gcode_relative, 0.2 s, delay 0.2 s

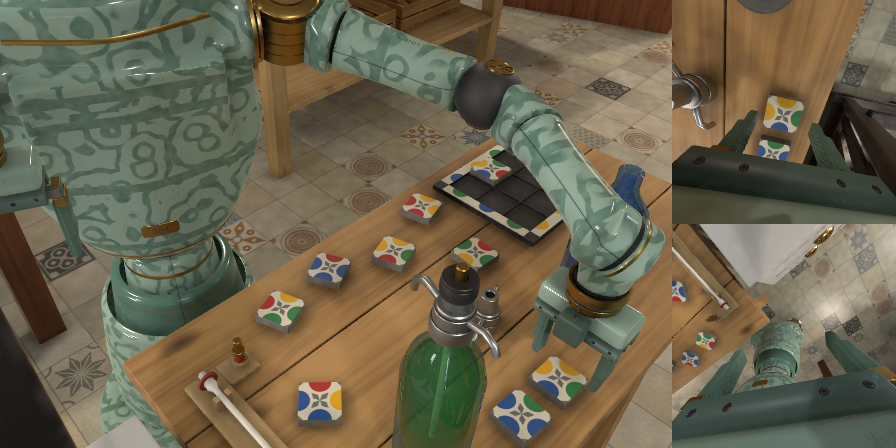R 386 -145 1007, 0 0 -100, 0 -100 0, 110. L 593 466 814, -1 0 -100, 92 39 -1, 72. Base. Camera 953 31 1465, -72 24 -65, 32 95 -1

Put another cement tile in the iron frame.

G4 P0
